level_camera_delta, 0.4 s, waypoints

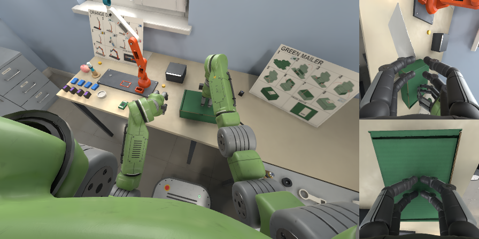R 146 630 466, 0 100 1, -20 1 -98, 4, tips 18 -10 146, 18 10 147, -18 10 146, -18 -10 146. L -85 551 413, 15 70 69, 15 -71 69, 16, tips 18 16 147, 18 -16 147, -18 -16 146, -18 16 146. Base. Camera 723, 0 87 49, 100 0 0

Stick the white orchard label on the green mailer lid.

R500494499499500500501t500500500i500500500m500500501r500500500 L500501502500500500501t500500500i500499500m500500500r500499500 B500500500
